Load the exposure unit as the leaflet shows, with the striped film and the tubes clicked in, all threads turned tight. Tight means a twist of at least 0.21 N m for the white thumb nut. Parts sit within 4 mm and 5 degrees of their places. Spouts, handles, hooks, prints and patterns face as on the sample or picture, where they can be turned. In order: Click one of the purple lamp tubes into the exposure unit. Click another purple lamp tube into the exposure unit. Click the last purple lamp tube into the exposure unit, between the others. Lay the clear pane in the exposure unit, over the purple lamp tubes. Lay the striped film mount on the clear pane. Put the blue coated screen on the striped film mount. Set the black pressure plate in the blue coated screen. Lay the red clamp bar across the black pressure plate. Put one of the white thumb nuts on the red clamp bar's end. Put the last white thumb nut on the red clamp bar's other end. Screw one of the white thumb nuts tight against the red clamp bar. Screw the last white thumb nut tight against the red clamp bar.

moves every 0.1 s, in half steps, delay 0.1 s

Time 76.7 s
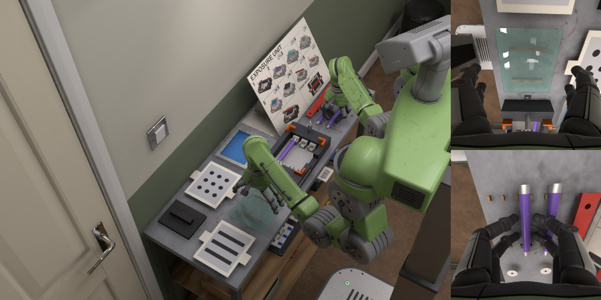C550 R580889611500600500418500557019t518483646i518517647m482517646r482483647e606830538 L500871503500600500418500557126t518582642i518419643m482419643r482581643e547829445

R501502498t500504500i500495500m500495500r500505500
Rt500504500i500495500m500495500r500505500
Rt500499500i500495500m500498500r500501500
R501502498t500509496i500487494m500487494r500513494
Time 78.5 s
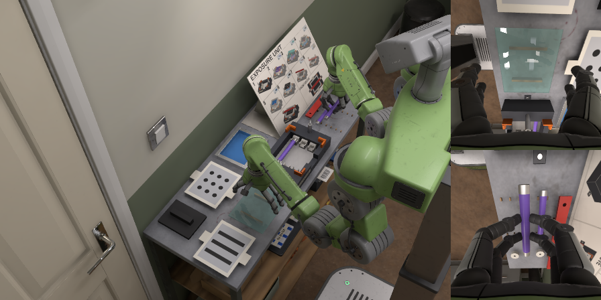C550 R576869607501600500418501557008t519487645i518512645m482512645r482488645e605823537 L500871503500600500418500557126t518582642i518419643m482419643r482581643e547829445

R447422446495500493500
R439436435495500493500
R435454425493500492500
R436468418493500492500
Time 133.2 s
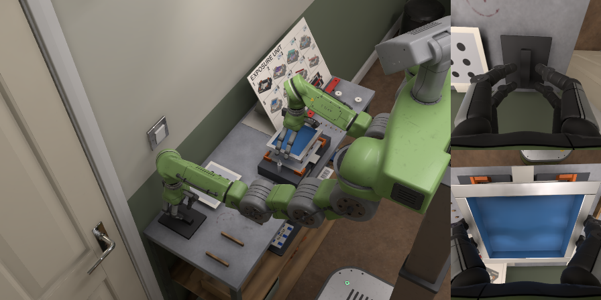C550 R536866560500600500443499418126t518409635i518593635m482592635r482408635e601817520 L433874497500600501444501417029t518523647i518478646m482477646r482523646e502814460

R503516499
R503508499
R503504499
hold
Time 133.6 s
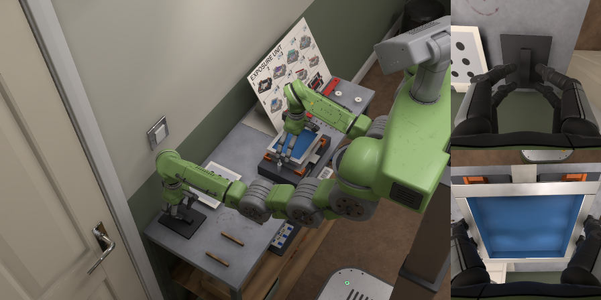C550 R536870561500600499443500418126t518409635i518593635m482592635r482408635e601818520 L433874497500600501444501417029t518523647i518478646m482477646r482523646e502814460

hold
Ri500472512
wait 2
R502508496
R502518496
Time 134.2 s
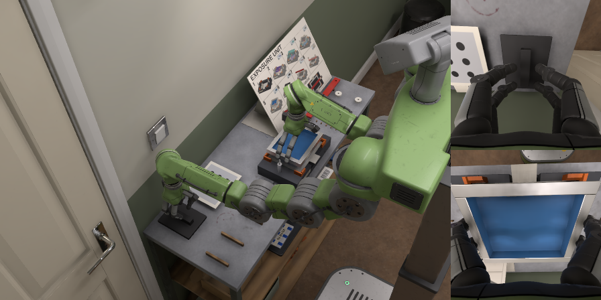C550 R536870561500600500443500418126t518409635i518593635m482592635r482408635e601819520 L433874497500600501444501417029t518523647i518478646m482477646r482523646e502814460

R504524497
R502526501
R503522499
R501514498
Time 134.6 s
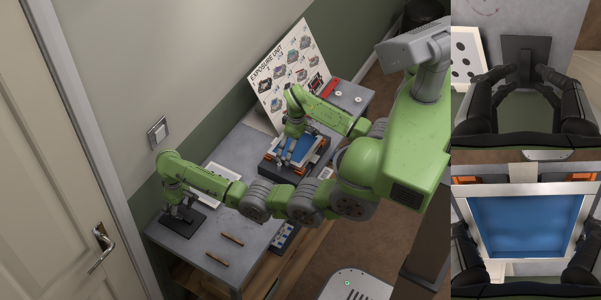C550 R536876560500600499443500418126t518409635i518593635m482592635r482408635e601821519 L433874497500600501444501417029t518523647i518478646m482477646r482523646e502814460

R503506499
hold
hold
hold
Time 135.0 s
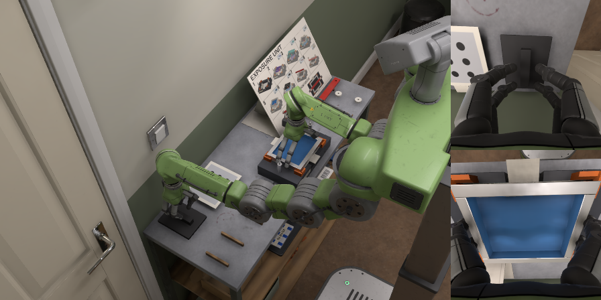C550 R536877560500600500443500418126t518409635i518593635m482592635r482407635e602822519 L433874497500600501444501417029t518523647i518478646m482477646r482523646e502814460

hold
hold
R501500498
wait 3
Rt500509505i500487507m500484509r500516509
Rt500501500i500500501m500500501r500500501
Rt500499499i500501500m500501500r500499500
Rt500498498i500501499m500501499r500499499
R501494498
R501484498
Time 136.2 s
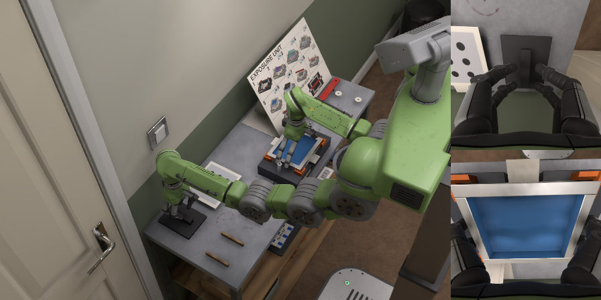C550 R536877560500600500443500418126t518407633i518595633m482595633r482404633e602822519 L433874497500600501444501417029t518523647i518478646m482477646r482523646e502814460

R502462501
R502438501i500501500m500501500
R509420513500510500500t500499499i500502499r500499499
R520414537500524500500t500498499m500501499
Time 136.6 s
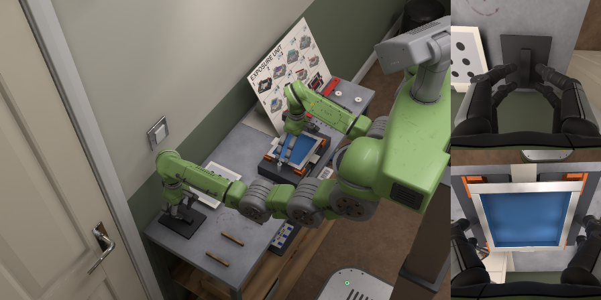C550 R537866561500600500441500419126t518406632i518595633m482596633r482405633e601817520 L433874497500600501444501417029t518523647i518478646m482477646r482523646e502814460

R531424563500540500500r500498499
R540442585500552500500
R545460597500560500500
R548474600500562500500
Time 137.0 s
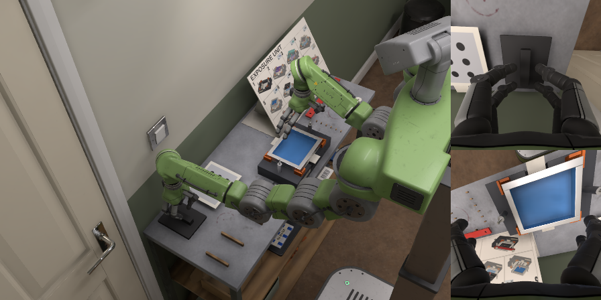C550 R544853578499600500417499444126t518404631i518596633m482595633r482404632e599811527 L433874497500600501444501417029t518523647i518478646m482477646r482523646e502814460

R550484601501564498500m500502499
R549490603501564498500
R549494603501564498500
R549500603503564499500
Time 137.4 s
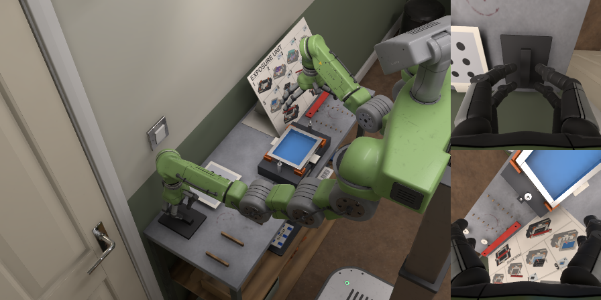C550 R554851600500600499401500488126t518404631i518596633m482597632r482403632e596810539 L433874497500600501444501417029t518523647i518478646m482477646r482523646e502814460

R548504600503564499500
R548508600502564501500
R544510594502560501500 L501502498
R539512582503552499500e501494561 L500508500e496494503
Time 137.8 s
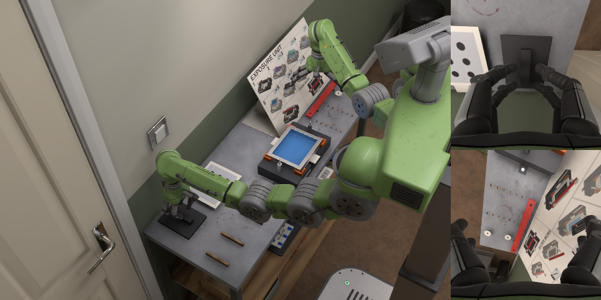C550 R564852621499600499406500534126t518404631i518596633m482597632r482403632e596810554 L433875497500600501444501417029t518523647i518478646m482477646r482523646e502814460

R529512562503540499500 L501520503500502500500e495488506
R521510542503528499500 L501532503
R512510524502516501500 L500536500
R507508513502510501500 L501532498500500500500
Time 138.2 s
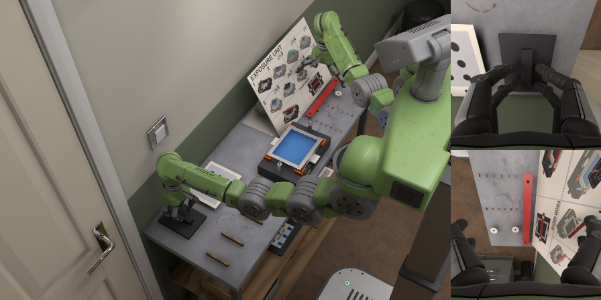C550 R569855631500600499416501554126t518404631i518596633m482597632r482403632e596808561 L433880498500600500443500418029t518523647i518478646m482477646r482523646e501813461

R504504506 L502524496
R502502501503502499500 L502516496
L502510496
R502500496
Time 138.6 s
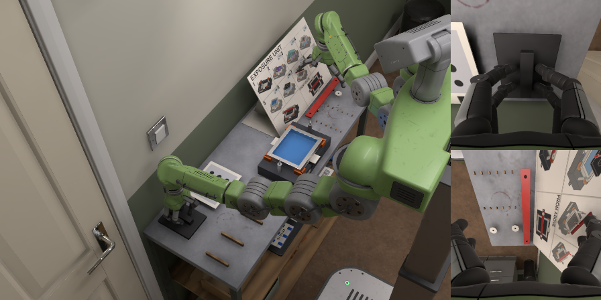C550 R569856633500600500418500557126t518404631i518596633m482597632r482403632e596809562 L433885498500600500443500418029t518523647i518478646m482477646r482523646e500813461

hold
hold
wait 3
R498496495 L502498496
hold
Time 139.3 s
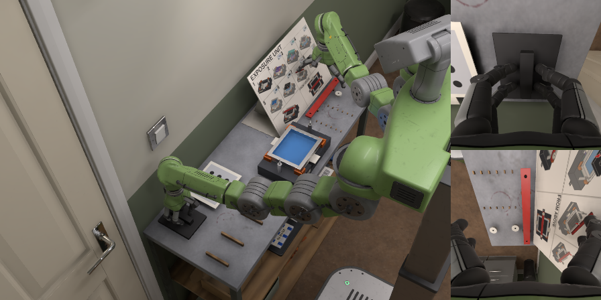C550 R569856633500600500417500556126t518404631i518596633m482597632r482403632e596809562 L433885498500600500443500418029t518523647i518478646m482477646r482523646e500813461

hold
L502498496
hold
Rt500502502i500497502m500497502r500503502 Lt500496499i500502500m500502500r500497500
Rt500508507i500491506m500491506r500509506 Lt500494499i500505500m500504500r500495500
Rt500512509i500488508m500488508r500512508 Lt500494500m500505500
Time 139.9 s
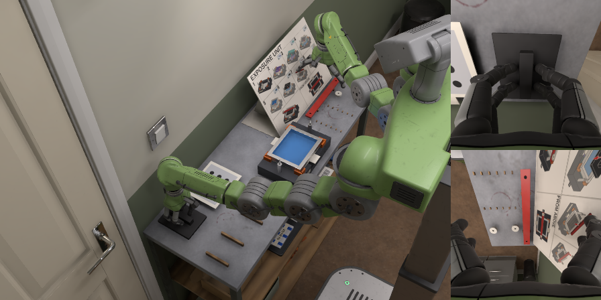C550 R569856633500600500417500556126t518405632i518595633m482596632r482404632e596809562 L433885498500600500443500418028t518522647i518478646m482477646r482522646e500813461

Rt500512509i500489507m500489507r500511507 Lt500495500i500505500m500505500r500495500
Rt500511508i500489507m500490507r500510507 Lt500501500i500505500m500505500r500495500
Rt500510506i500488507m500488507r500512507 Li500499500m500500501r500495500
Rt500510504i500489505m500488506r500512506 Lt500493497i500508497m500508497r500492497
